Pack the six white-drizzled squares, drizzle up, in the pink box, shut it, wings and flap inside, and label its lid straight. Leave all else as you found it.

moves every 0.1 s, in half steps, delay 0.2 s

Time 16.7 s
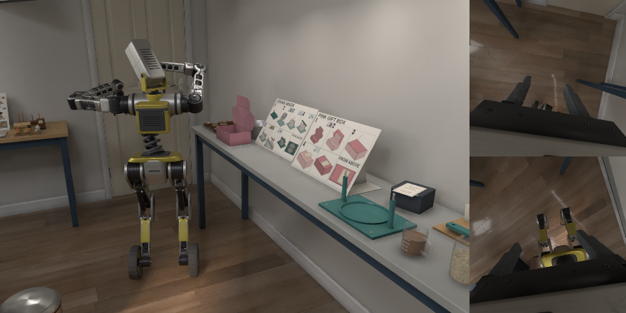C518 R375595836500600500600500506110e443551856 L306624879489595531594500533064e262591813

B500500489
B501500480
B501500473
B500500466
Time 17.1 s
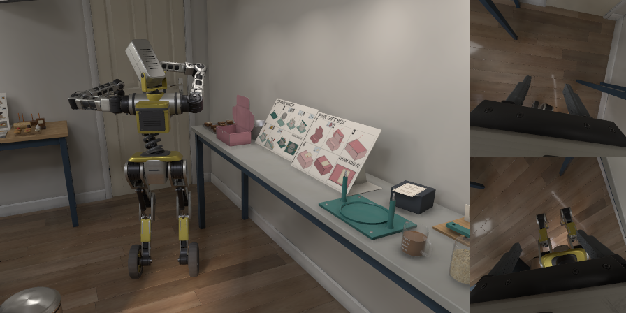C518 R376595837500600500600500504110e445551856 L308624881490594531595500532064e262591816

B500500459
L501500502 B500500453
R503500501 B500500447
L502500499 B500500441
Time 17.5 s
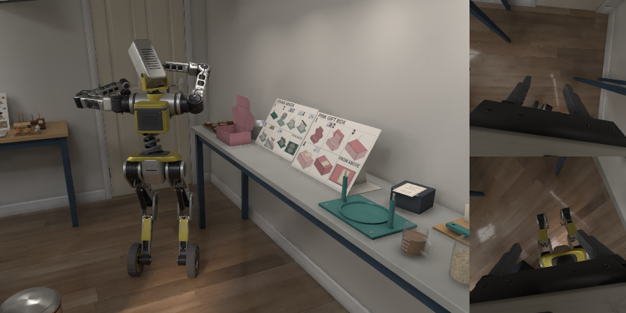C518 R383595838500600500600500492110e455551848 L320624890494595532598500520064e269591833

L502500499 B500500436
B500500431
B500500427
B500500424
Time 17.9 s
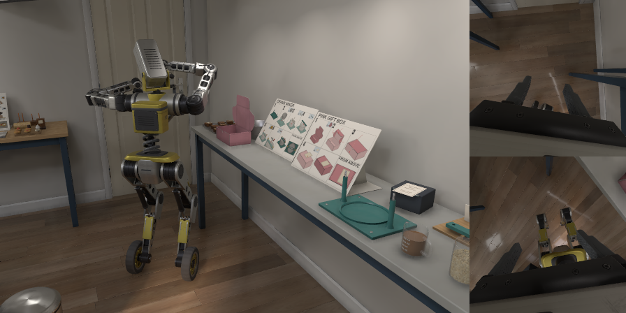C518 R393595838500600500597500477110e464551837 L339624899499595533600500504064e278591849

B500500421
B500500419
L502500499 B500500418
B500500418
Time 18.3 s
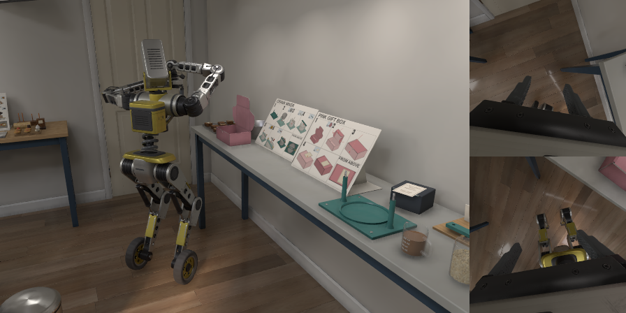C518 R407595836500600500589500455110e476551818 L369624907506595532598500481064e297591873

B500500418
B500500418
B500500419
B500500422
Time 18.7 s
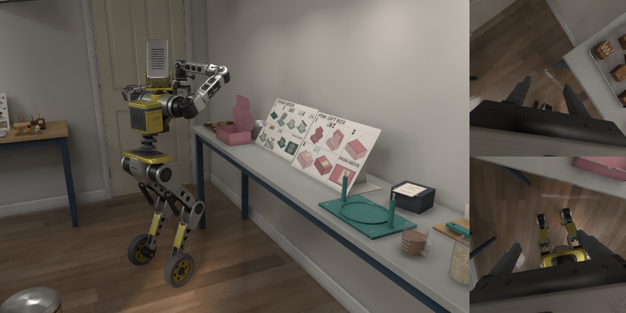C518 R422595828500600500573500432110e484551789 L406624907515595529589500455064e332591896

B500500425
B500500429
B500500433
B500500437
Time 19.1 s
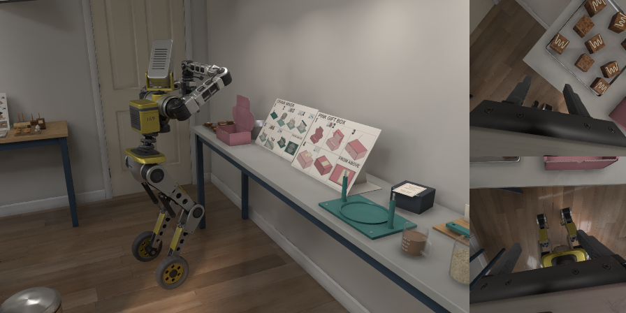C518 R433595818500600500555500416110e484551766 L436624899521595525576500435064e360591906

L498500501 B500500443
B500500449
B500500455
B500500461
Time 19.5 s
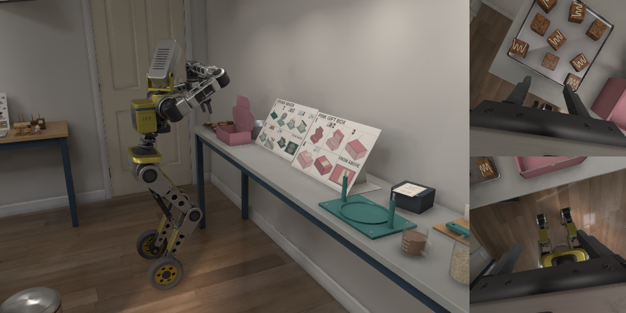C518 R439595810500600500540500408110e481551753 L455624889525595521564500423064e378591908

B500500468
B500500476
L499500503 B500500484
R499500503 B500500491
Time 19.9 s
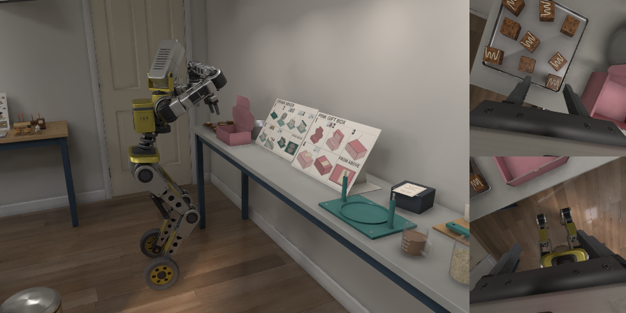C518 R443595803500600500528500404110e477551740 L469624880528595517553500415064e396591908

hold
L498500501
hold
hold
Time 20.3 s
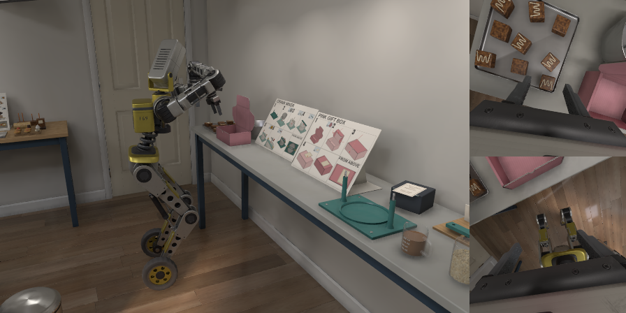C518 R443595802500600500525500403110e476551739 L471624878528595517551500414064e398591908

hold
L499518496500502500500
L499540492500504500500
L498558488500506500500
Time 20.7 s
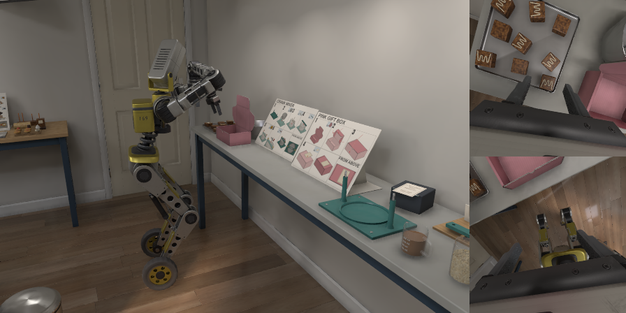C518 R443595802500600500525500403110e476551739 L471624878528594517551500414064e398591908

L497566486500506500500
L495566487500504500500
L497562491500504500500
L499554496
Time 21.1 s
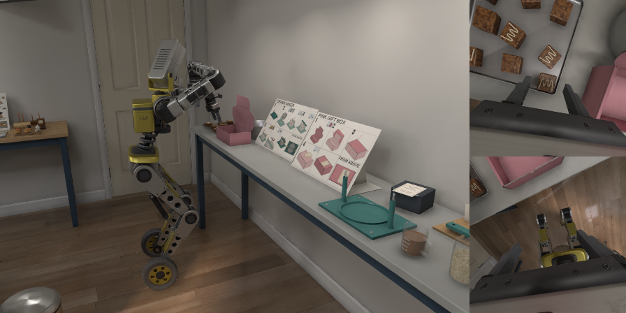C518 R443595802500600500525500403110e476551739 L470637875529595516548500412064e397594909

L499548498
L500538500
L500530500
L500516500
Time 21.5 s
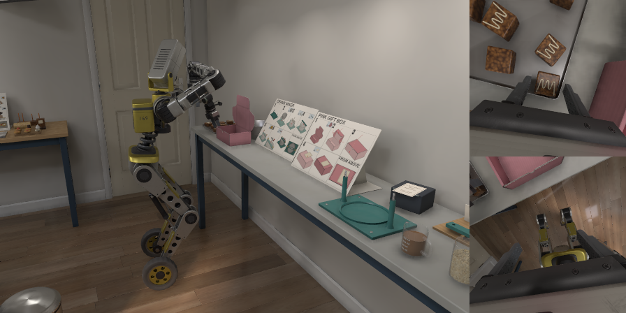C518 R443595802500600500525500403110e476551739 L470649874529595515546500411064e396597908

hold
L500500500
L500500500500500500475
hold
hold
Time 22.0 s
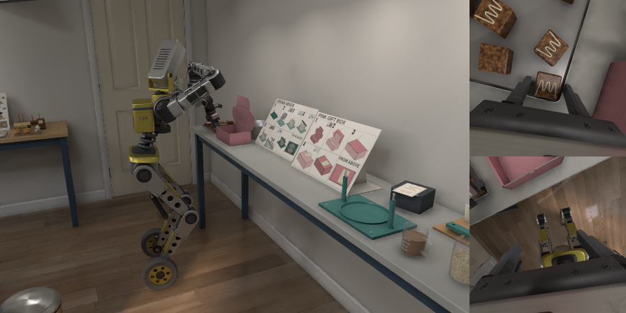C518 R443595802500600500525500403110e476551739 L470652874529595515546500411064e396599908

hold
hold
hold
L500476500
L504450494
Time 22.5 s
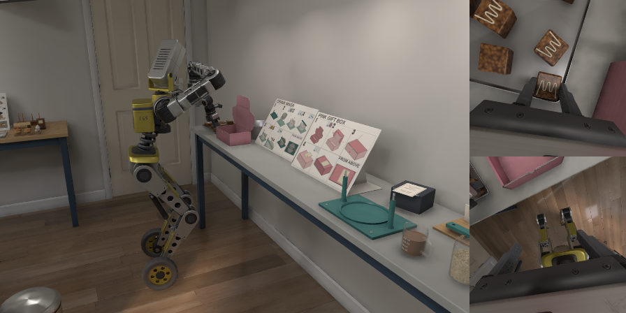C518 R443595802500600500525500403110e476551739 L470652874529595515547500411044e396599908

L518432474
L535428449500502500500e571484485
L551434429e599480473
L561444414500504500500e611482460
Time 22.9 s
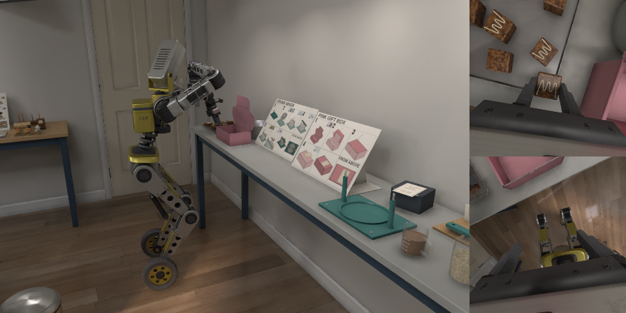C518 R443595802500600500525500403110e476551739 L473641871529594515546500411044e399597908

L565454409500504500500e611484449
L566464406500504500500
L563484409500504500500
L556502420499504498500
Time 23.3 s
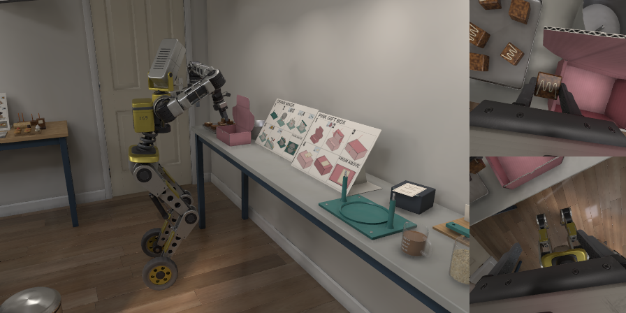C518 R443595802500600500525500403110e476551739 L486629852529595514544500410044e422593900

L538514446
L521516469
L510510486
L506506494
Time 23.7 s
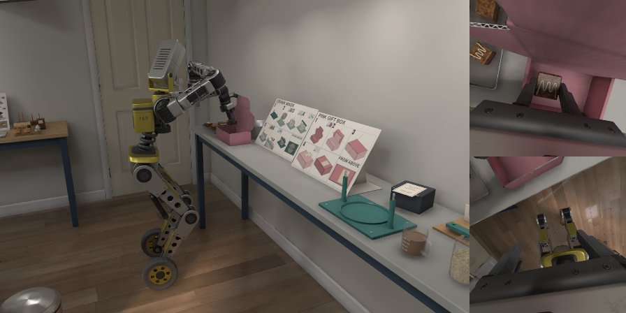C518 R443595802500600500525500403110e476551739 L497630837529595514542500409044e439593886

hold
hold
hold
L501518504500502500500
L505536509
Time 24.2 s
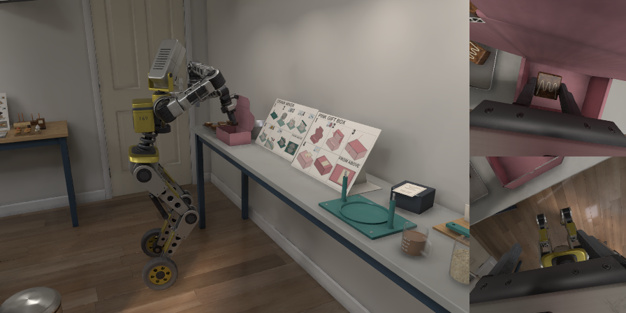C518 R443595802500600500525500403110e476551739 L498631836530595513542500409044e440593886

L507552514
L510562516e490522508
L507564514
L504558511
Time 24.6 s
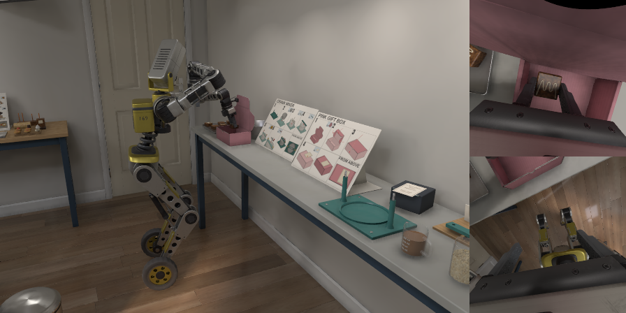C518 R443595802500600500525500403110e476551739 L499638837530595513541500409044e439597887

L502544506
L501530502500500500510
L500516500500500500508
hold
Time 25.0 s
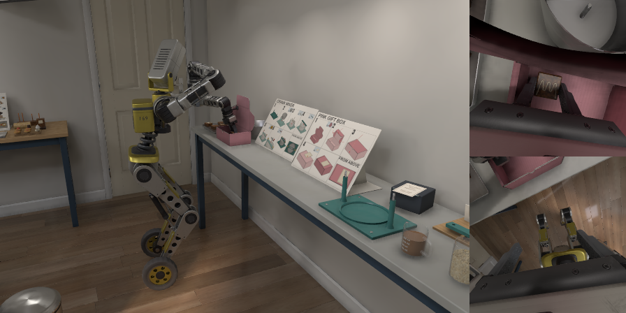C518 R443595802500600500525500403110e476551739 L500650840530595513541500409044e437602888

L501500497
hold
hold
hold
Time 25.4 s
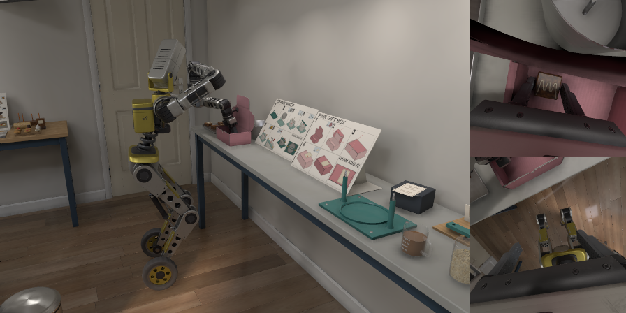C518 R443595802500600500525500403110e476551739 L500652840530595513541500409052e437603887

L500476500
L497448499
L489424498
L479414507500500500503
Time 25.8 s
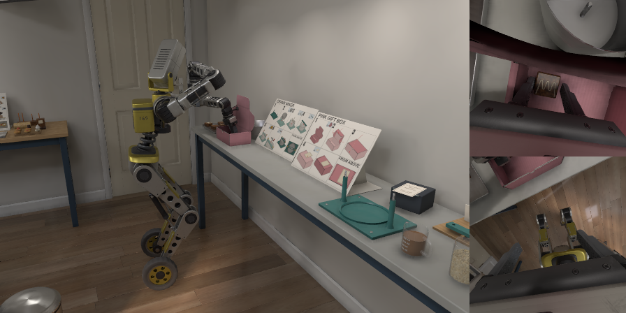C518 R443595802500600500525500403110e476551739 L500647839530595513541500409052e437601887

L463440545500498500500e465468534
L448478585501496502504e430482559
L440502605500496500500
L441508606500496500500
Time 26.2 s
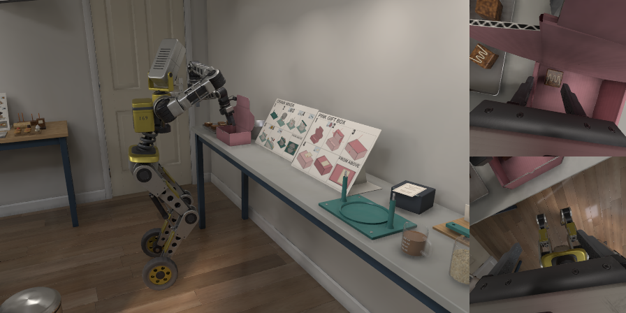C518 R443595802500600500525500403110e476551739 L492634849530594514543500410057e429594895

L442508606501496502500
L442508606501496502504
L441508606500496500500
L441508606500494500500
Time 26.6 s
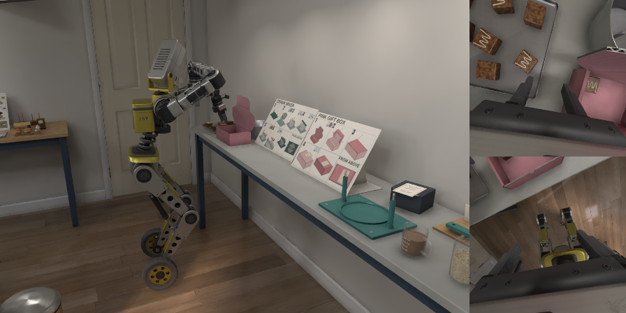C518 R443595802500600500525500403110e476552739 L479636872529595515545500411061e406595907

L440508605
L442508606500496500500
L443508608500494500500
L442508606501494502503
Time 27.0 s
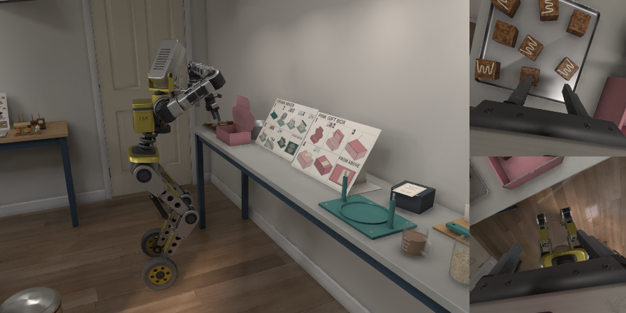C518 R443595802500600500525500403110e476552739 L466637895529594515548499412061e382593909

L447506596
L453506583500498500500
L466504559
L481504537502498499500
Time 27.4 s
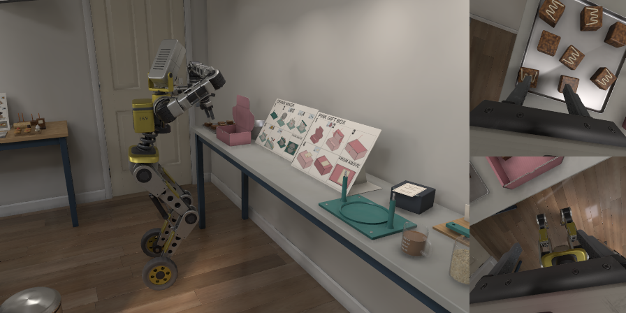C518 R443595802500600500525500403110e476552739 L455639914528595516550500413064e369590908

L492502518
L495500508501498502500
hold
hold
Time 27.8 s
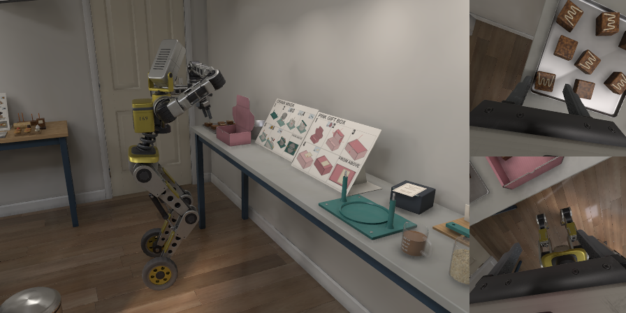C518 R443595802500600500525500403110e476552739 L451639921528594517551500414064e364589906

hold
L501518502
L501536502
L501544502
L498544501500498500500
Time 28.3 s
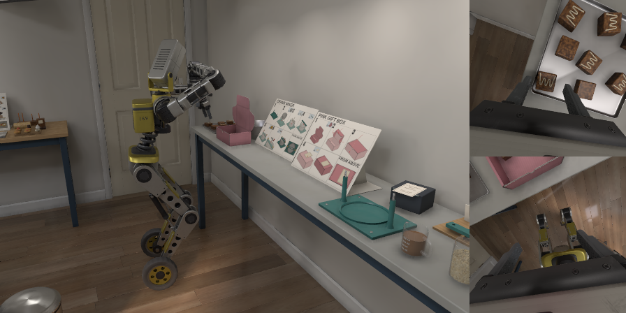C518 R443595802500600500525500403110e476552739 L451642922528595517551500414064e364589906

L498538501
L500528500
L500516500
hold
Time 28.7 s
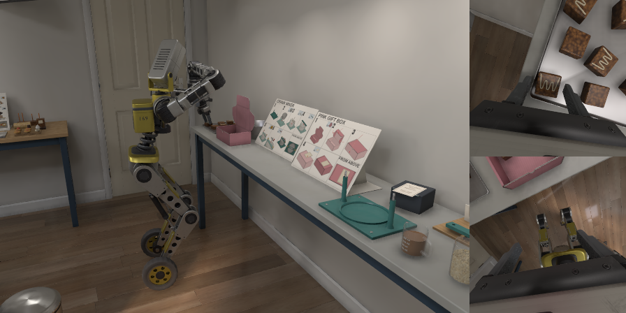C518 R443595802500600500525500403110e476552739 L451650922527595517552500415064e365589907

L500500500
L500498500500500500475
hold
hold
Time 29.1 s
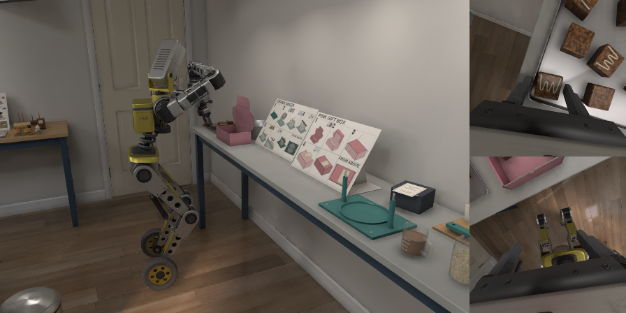C518 R443595802500600500525500403110e476552739 L451652922527595517552500415064e365589907

hold
hold
hold
L501476497
L504450492
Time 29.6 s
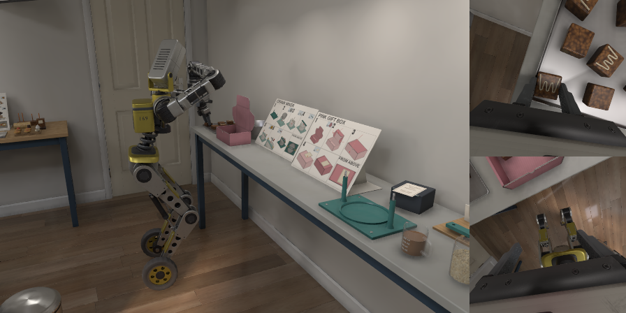C518 R443595802500600500525500403110e476552739 L451652922527595517552500415044e365589907

L518440466499502498500
L536442434
L548456408500502500500
L556470395501504502500
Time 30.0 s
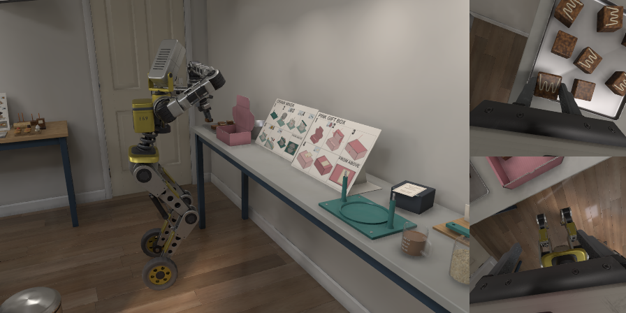C518 R443595802500600500525500403110e476552739 L454642917528594517551500414044e365589907

Re501500502 L558478390e587512511
L558478390500504500500e596504506
L558478390499504498500
L556480389498504501500
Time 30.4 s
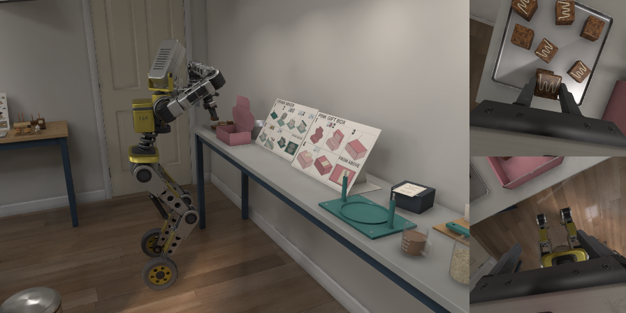C518 R443595802500600500525500403110e476552739 L466635894528595517550500413044e381592909

L556478389500504500500
L557478388500504500500
L558480390499504498500e615492454
L558482390499504498500e610486446
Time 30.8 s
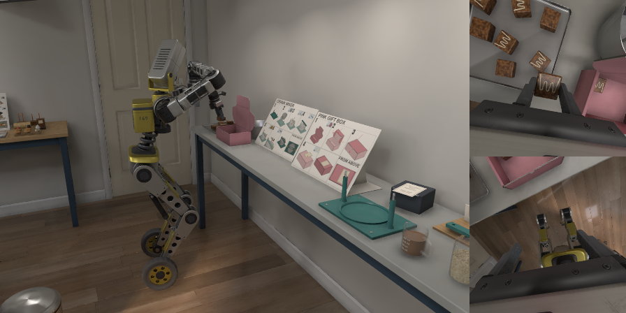C518 R443595802500600500525500403110e476552739 L480630866528595516547501412044e412593905

L557488388500504500500
L557494388498504501500
L557500388497504499500
L556506389499506498500
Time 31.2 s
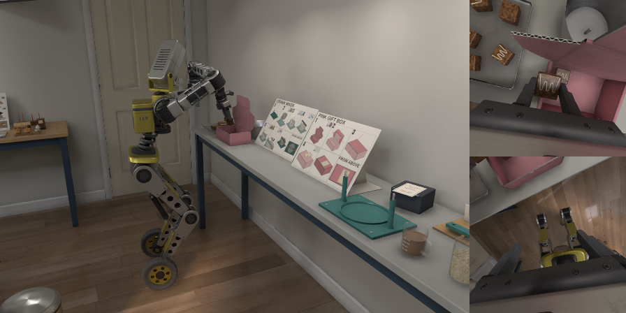C518 R443595802500600500525500403110e476552739 L493627842529595515545500410044e435591890

L552512396
L548516410499504498500e551498424
L535516437
L521510463
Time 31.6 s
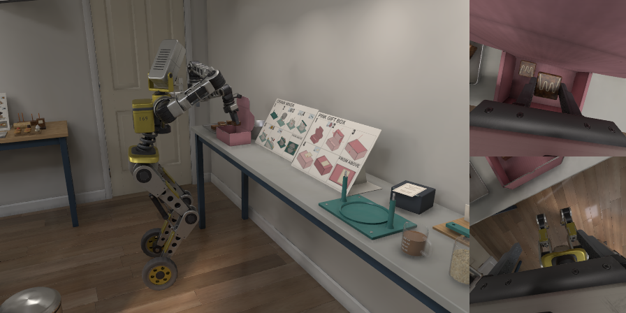C518 R443595802500600500525500403110e476552739 L504629820529595514542500409044e450591872

L510508481
L505504492
hold
hold
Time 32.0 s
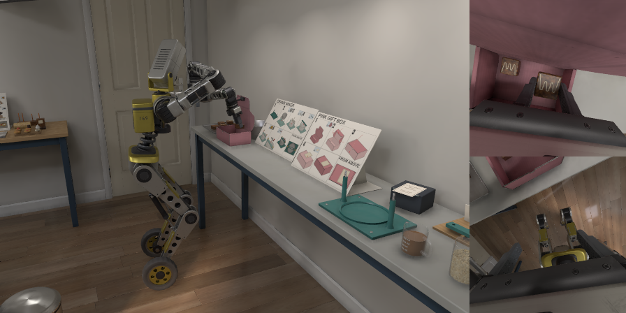C518 R443595802500600500525500403110e476552739 L507631814530595513542500409044e453591867

hold
L504518499
L510536498
L516552496
L518560496
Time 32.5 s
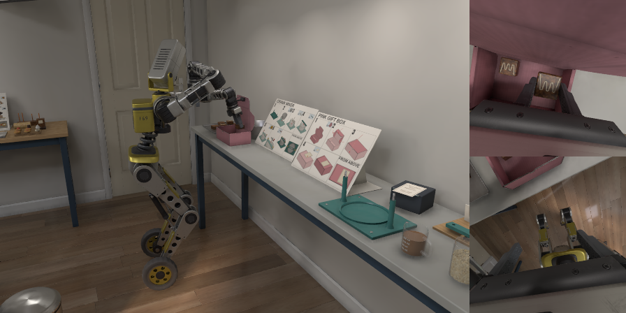C518 R443595802500600500525500403110e476552739 L508633814530595513541500409044e453593866

L516564496
L511558496
L505546496500500500500
L502530499500500500510e499510498
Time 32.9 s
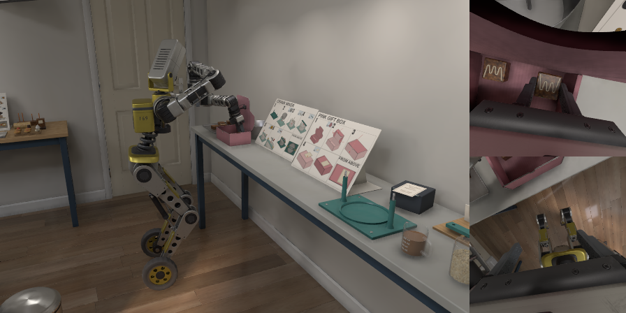C518 R443595802500600500525500403110e476552739 L511645813530595513542500409044e453599865

L501514502500500500508
L501504502
hold
hold
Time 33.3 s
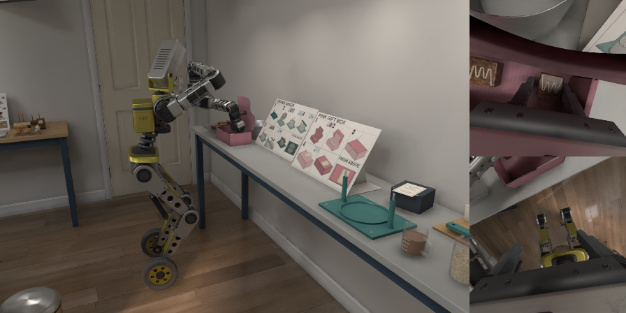C518 R443595802500600500525500403110e476552739 L512652813530595513541500409052e453602864

hold
L498478501
L494452502
L488424507
L474412516500502500503e494454524
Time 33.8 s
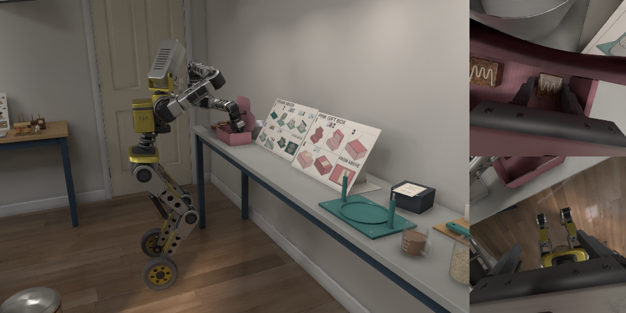C518 R443595802500600500525500403110e476552739 L512650813530595513542500409052e453601864

L456426543500508500500e477460553
L442450574500512500500
L435470591501514502500
L435480596501516502505
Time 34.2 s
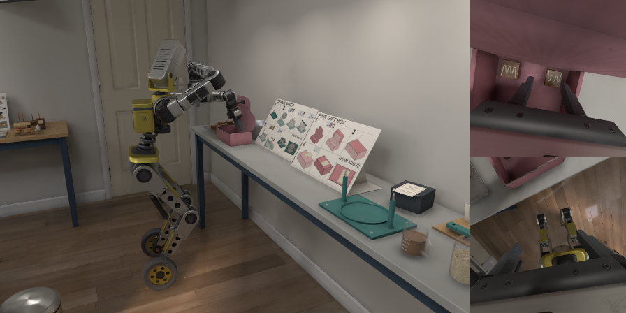C518 R443595802500600500525500403110e476552739 L505632820531594512538500407055e448592876

L441492602501518502500
L452502609501518502500e403504584
L462512612501518502500e399504573
L470520613500516500503e399508557
